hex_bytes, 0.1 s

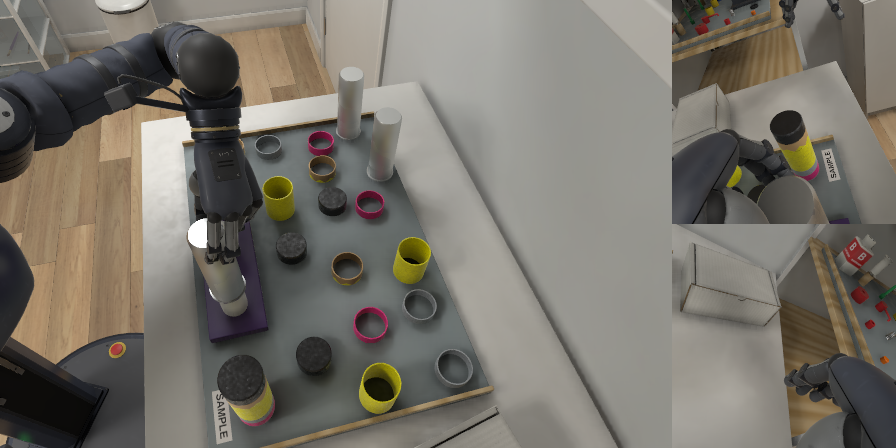R -158 519 -69, 0 100 0, 98 0 -22, 96, tips 15 -12 123, 21 106 124, 4 106 125, -13 107 122, -28 104 102. L -162 519 331, -27 95 -14, -46 0 89, 47, tips 15 -16 124, 24 -78 125, 6 -78 125, -11 -42 56, -22 -41 51. Base. Camera 772, 2 83 56, 100 -2 0

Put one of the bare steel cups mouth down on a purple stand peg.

8008008008008008000008008008008008008008008008008008008008008008007B77FE8E3800800800A8B800800800800800800800800800800800800800800800800800800
